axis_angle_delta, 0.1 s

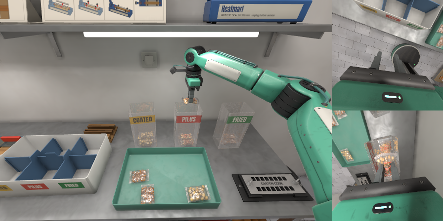R 708 -221 1101, 0 -1 -100, 99 -12 0, 19. L 329 471 1125, 15 0 -99, 2 -100 0, 36. Base. Head -9 34. Camera 142 -12 1438, 81 -12 -57, -15 -99 0

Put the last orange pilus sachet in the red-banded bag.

right position: 0.1 -0.1 -0.4; gripper: 1.9
left position: 0.0 0.0 0.0
base: 0.0 0.0 0.0
